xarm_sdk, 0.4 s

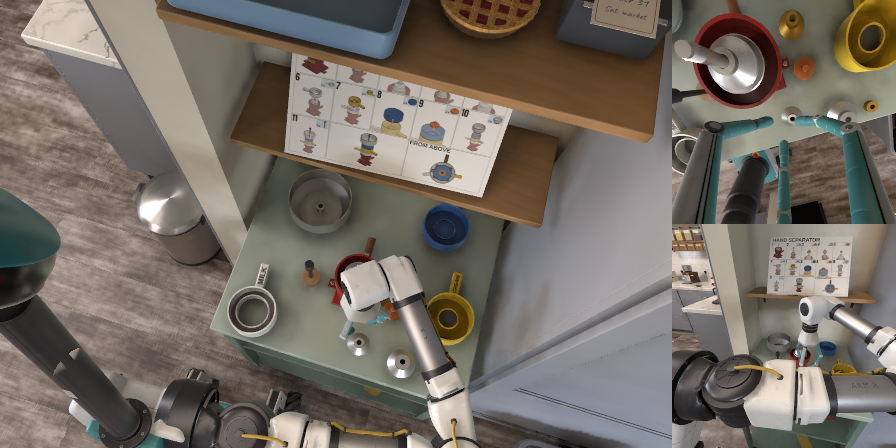R 384 -359 137, -1 0 -100, -78 -62 1, 38, tips 0 -25 200, 22 13 199, -22 13 199. Base. Camera 84 -379 1474, 37 9 -93, 23 -97 0
arm.set_servo_cartesian([383.7, -358.8, 137.2, 179.7, 0.2, -51.4])
arm.set_gripper_position(184)
arm.move_thumb(0.0, -25.1, 199.5)
arm.move_index(22.0, 12.9, 199.2)
arm.move_middle(-21.7, 13.0, 199.4)
base.move(0.0, 0.0, 0.0)

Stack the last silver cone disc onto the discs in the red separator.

arm.set_servo_cartesian([358.1, -371.7, 62.2, 180.0, 0.0, -49.3])
arm.move_index(22.1, 12.9, 199.1)
arm.move_middle(-22.5, 13.0, 198.7)
base.move(-0.1, -0.1, 0.0)
